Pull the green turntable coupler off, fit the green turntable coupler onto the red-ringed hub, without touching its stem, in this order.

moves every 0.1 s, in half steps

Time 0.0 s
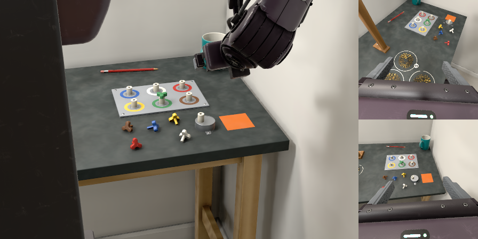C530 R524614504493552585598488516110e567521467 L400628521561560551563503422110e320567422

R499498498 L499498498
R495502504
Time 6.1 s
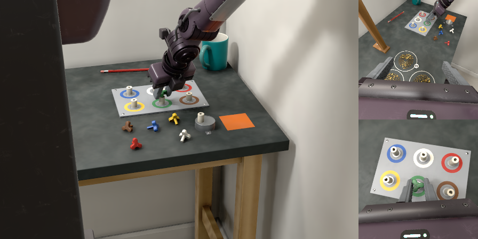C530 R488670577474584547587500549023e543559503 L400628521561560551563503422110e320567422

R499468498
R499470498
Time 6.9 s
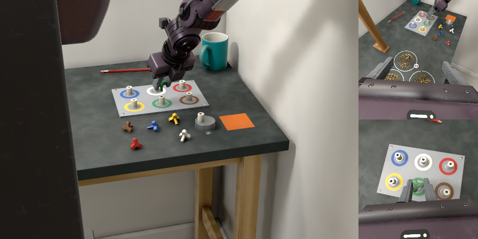C530 R487664577473584547587500549023e546556502 L400628521561560551563503422110e320567422

R503498501500506500500
R506498508500510500500
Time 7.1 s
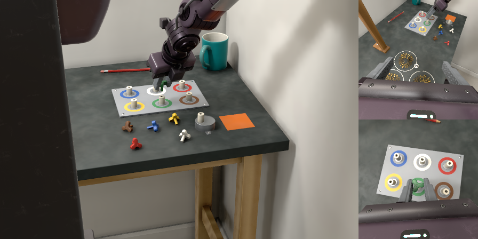C530 R488664578475584548589500546023e546556502 L400628521561560551563503422110e320567422

R511498515500518500500
R513498520500526500500
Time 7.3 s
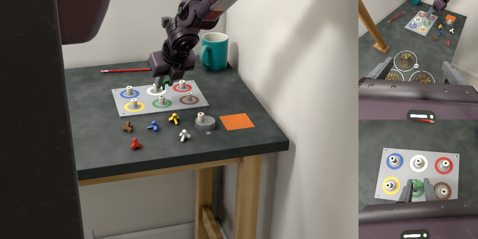C530 R489664579478584550592500539023e545557502 L400628521561560551563503422110e320567422

R516498526500532500500
R518498527500536500500
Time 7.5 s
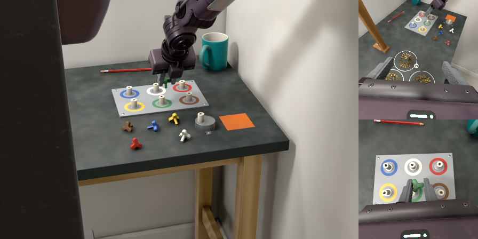C530 R491664583485584552596500527023e544558503 L400628521561560551563503422110e320567422

R520498526500536500500
R521498528502538499500
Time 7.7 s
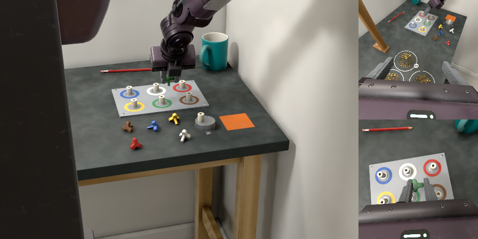C530 R494664586492584554599500513023e542559504 L400628521561560551563503422110e320567422

R521498528502538499500
R520498526500536500500e471512519
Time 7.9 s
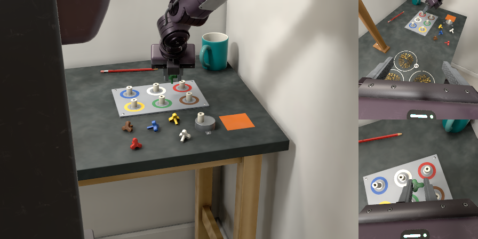C530 R496664589500584555600501499023e540561505 L400628521561560551563503422110e320567422

R520498526500536500500
R521498528499538498500
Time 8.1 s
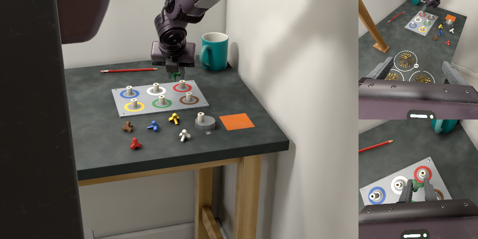C530 R498665592508584554599500485023e537562507 L400628521561560551563503422110e320567422

R520498526499538498500
R518496527500536500500
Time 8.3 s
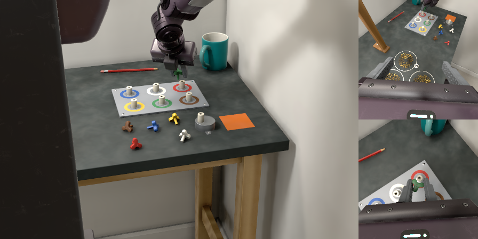C530 R500665595516584552596500471023e534564508 L400628521561560551563503422110e320567422

R516498521500530500500
R514498516502524499500
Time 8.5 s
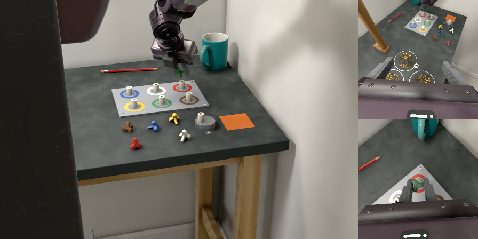C530 R502665598521584550592500461023e530565510 L400628521561560551563503422110e320567422

R509506509502516499500
R505512502500510500500
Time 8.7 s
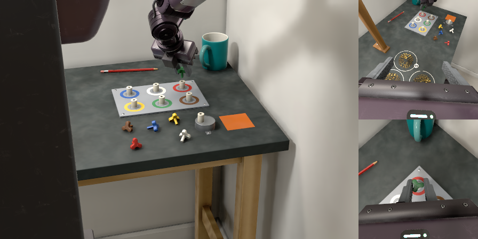C530 R503666599524584549590500456023e528567511 L400628521561560551563503422110e320567422

R502508499
hold
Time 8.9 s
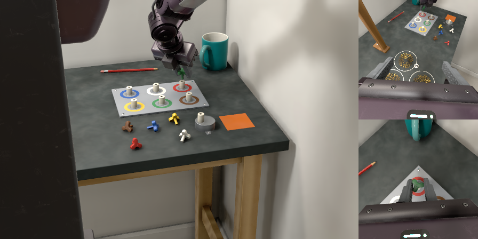C530 R503667599524584549589500455023e526567511 L400628521561560551563503422110e320567422

hold
hold
R499502498500498500500
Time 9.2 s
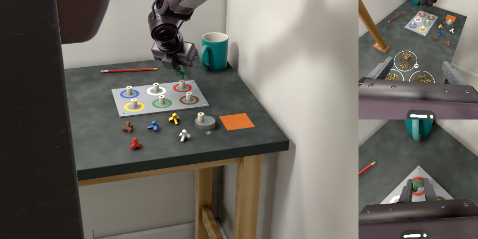C530 R503667599524584549589500455023e526567511 L400628521561560551563503422110e320567422

R499506498
R499508498
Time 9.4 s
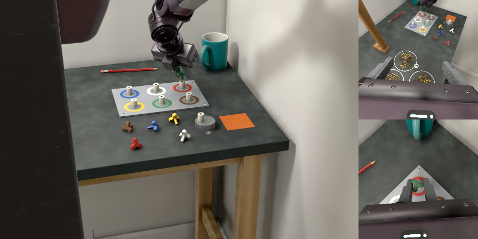C530 R503668599524584549590500456023e526568511 L400628521561560551563503422110e320567422

R499506498
R501504497
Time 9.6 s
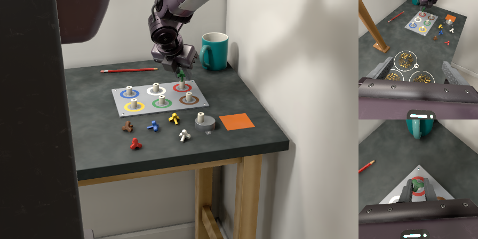C530 R503668599524584549590500456023e525568511 L400628521561560551563503422110e320567422

R500504496
R500506496
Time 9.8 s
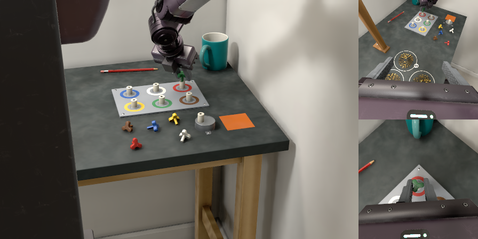C530 R503669599524584549590500456023e525568511 L400628521561560551563503422110e320567422

R498506496
hold
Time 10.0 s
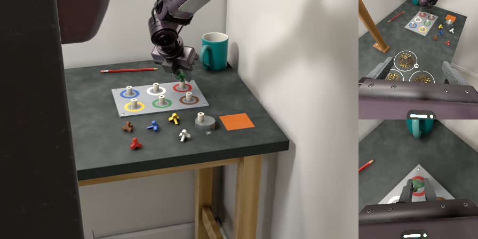C530 R503670599524584549590500456023e525568511 L400628521561560551563503422110e320567422

hold
hold
R500506496
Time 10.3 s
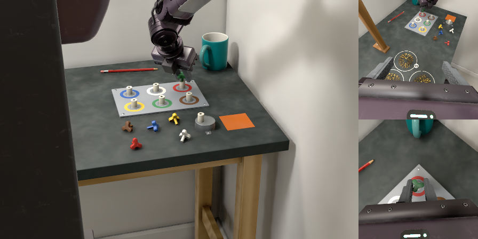C530 R503670599524584549590500456023e524569511 L400628521561560551563503422110e320567422

R501514497
R499518498
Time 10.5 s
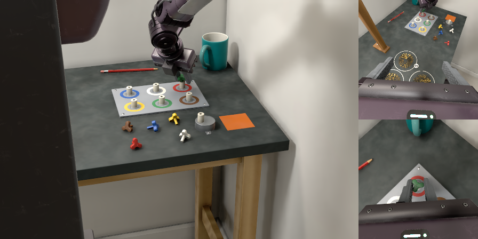C530 R503671599524584549590500456023e524569511 L400628521561560551563503422110e320567422

R499516498
R499518498
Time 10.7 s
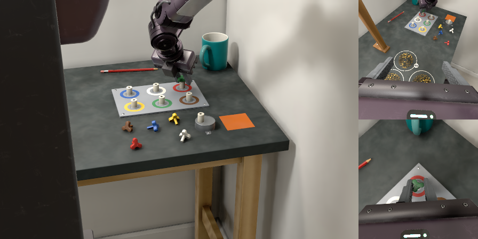C530 R503672599524584549590500456023e522570511 L400628520561560551563503422110e320567422

R499522498
hold
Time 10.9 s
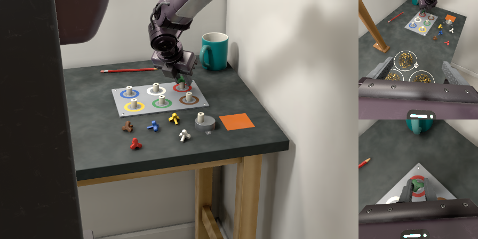C530 R503673599525583549590500455023e521570511 L400628520561560551563503422110e320567422

hold
hold
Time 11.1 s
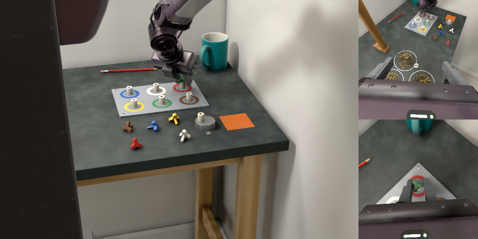C530 R503673599525583549590500455023e521570511 L400628520561560551563503422110e320567422

hold
R501508497
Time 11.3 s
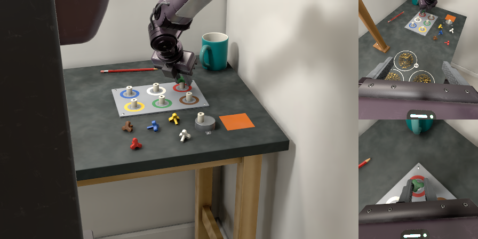C530 R503673599525583549590500455023e521570511 L400628521561560551563503422110e320567422

R501502497
R499498498
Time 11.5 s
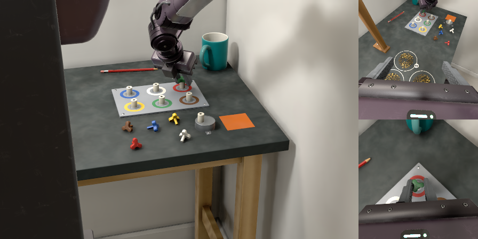C530 R503673599524584549590500456023e522570511 L400628521561560551563502422110e320567422

R499496498
hold
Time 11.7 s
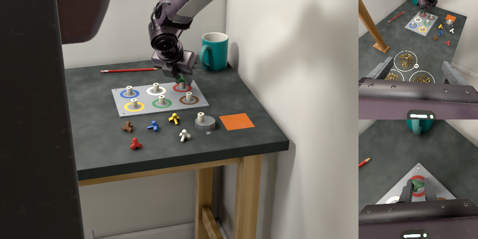C530 R503673599524584549590500456023e522570511 L400628521561560551563503422110e320567422

hold
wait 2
R499500498
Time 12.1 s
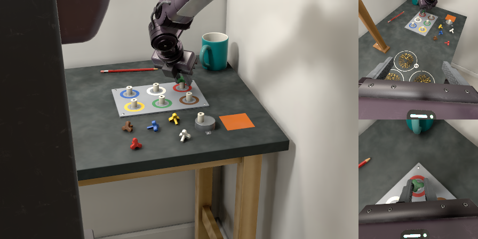C530 R503673599524584549590500456023e522570511 L400628521561560551563503422110e320567422

R499502498500500500524
hold
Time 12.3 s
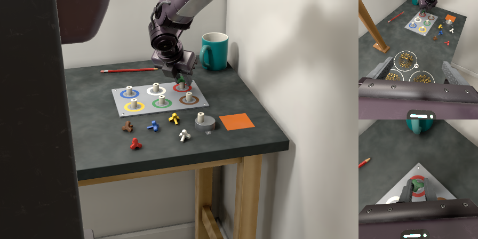C530 R503673599524584549590500456023e522570511 L400628521561560551563503422110e320567422

hold
hold
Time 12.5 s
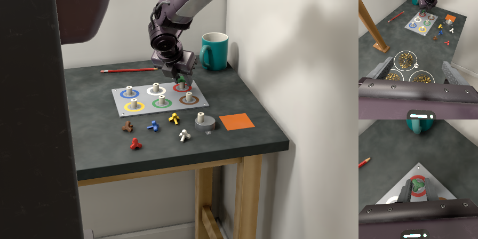C530 R502673599524584549590500456035e522570511 L400628521561560551563503422110e320567422

hold
hold
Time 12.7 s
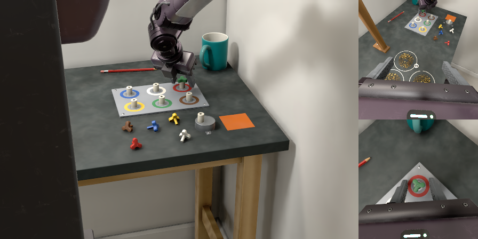C530 R502673599524584549590500456047e522570511 L400628521561560551563502422110e320567422

R502494495
R499484494
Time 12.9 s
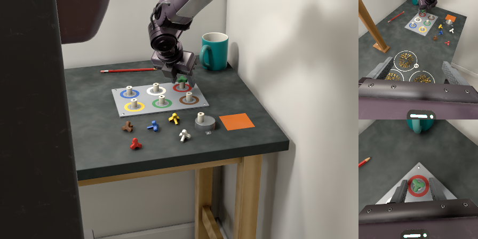C530 R503673599524584549590500456047e522570511 L400628521561560551563503422110e320567422

R499468492
R496448491
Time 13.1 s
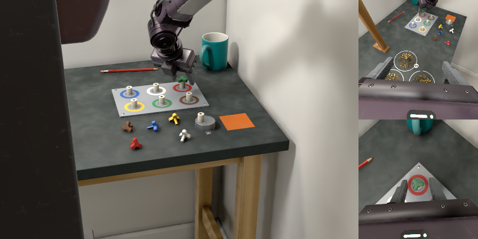C530 R502670598524584549590500456047e525569511 L400628521561560551563503422110e320567422

R495432485
R490416478
